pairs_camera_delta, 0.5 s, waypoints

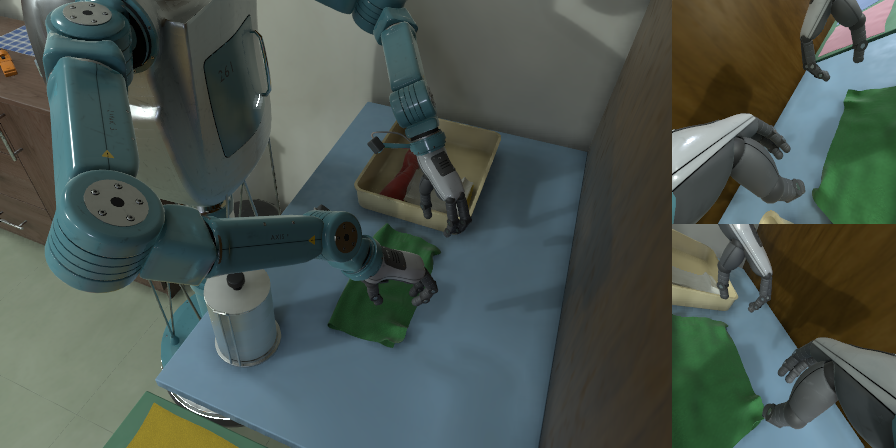R 99 118 845, 4 65 76, 99 -12 5, 45, tips 15 17 124, 21 76 125, 4 77 125. L 193 -6 972, 4 74 67, -58 -53 62, 43, tips 15 -18 124, 21 -76 125, 4 -76 126. Base. Camera 1582, 0 -72 -70

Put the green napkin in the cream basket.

R: position x=-20 y=-26 z=+12 rotation rx=+2.1 ry=-13.5 rz=-11.5 grip=+5 thumb thumb_x=+0 thumb_y=-4 thumb_z=+0 index index_x=+0 index_y=+3 index_z=+0 middle middle_x=+0 middle_y=+4 middle_z=+0 | L: position x=-14 y=+4 z=-20 rotation rx=+1.4 ry=+14.0 rz=+12.2 grip=+6 thumb thumb_x=+1 thumb_y=+3 thumb_z=+0 index index_x=+0 index_y=-4 index_z=+0 middle middle_x=+0 middle_y=-4 middle_z=+0 | base forward=+0 left=+0 turn_left=+0.0
